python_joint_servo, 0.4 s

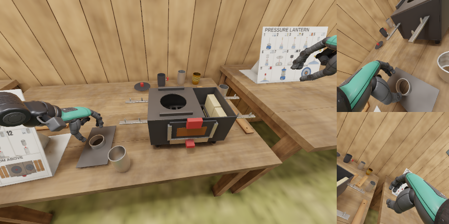R joints 124 100 -83 120 75 -49 25, 563 -413 317, 46 1 -89, 89 1 46, 26, tips 14 26 124, 24 67 126, 7 67 125, -10 40 66, -21 39 60. L joints 133 79 -123 119 77 -43 20, 544 267 91, 1 -1 -100, -91 42 -1, 58, tips 15 -11 125, 24 -83 125, 6 -84 126, -10 -40 66, -21 -39 59. Torso joints 97. Base. Head -3 23. Camera 241 -5 464, 73 -5 -68, -5 -100 2
right.servo_j([2.164, 1.748, -1.447, 2.089, 1.301, -0.858, 0.441])
right.gripper.move(0.026)
right.move_thumb(0.014, 0.026, 0.124)
right.move_index(0.024, 0.067, 0.126)
right.move_middle(0.007, 0.067, 0.125)
right.move_ring(-0.010, 0.040, 0.066)
right.move_little(-0.021, 0.039, 0.060)
left.servo_j([2.325, 1.387, -2.150, 2.076, 1.345, -0.748, 0.342])
left.gripper.move(0.058)
left.move_thumb(0.015, -0.011, 0.125)
left.move_index(0.024, -0.083, 0.125)
left.move_middle(0.006, -0.084, 0.126)
left.move_ring(-0.010, -0.040, 0.066)
left.move_little(-0.021, -0.039, 0.059)
torso.move(0.097)
base.move(0.000, 0.000, 0.000)
head.move(-0.051, 0.401)

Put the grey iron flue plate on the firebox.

right.servo_j([2.163, 1.747, -1.447, 2.089, 1.301, -0.858, 0.442])
right.move_thumb(0.015, 0.026, 0.124)
right.move_little(-0.021, 0.039, 0.059)
left.servo_j([2.261, 1.363, -2.169, 2.052, 1.284, -0.677, 0.375])
left.gripper.move(0.070)
left.move_thumb(0.015, -0.004, 0.125)
left.move_index(0.024, -0.090, 0.125)
left.move_middle(0.006, -0.090, 0.126)
